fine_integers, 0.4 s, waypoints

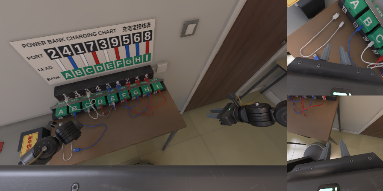R 421 -350 163, 43 40 -81, 68 -73 0, 27. L 349 386 76, 29 40 -87, 84 -55 3, 29. Base. Head 0 56. Camera 121 0 771, 56 0 -83, 0 -100 0
42053,-34993,16297,-25945,-10277,-8407,2733,34910,38607,7562,-24952,-13622,-6786,2870,0,0,0,15,9779

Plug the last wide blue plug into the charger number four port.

42051,-34993,16300,-25945,-10278,-8407,2732,27275,36654,4951,-19991,-18745,-5352,2870,4,0,0,17,9779
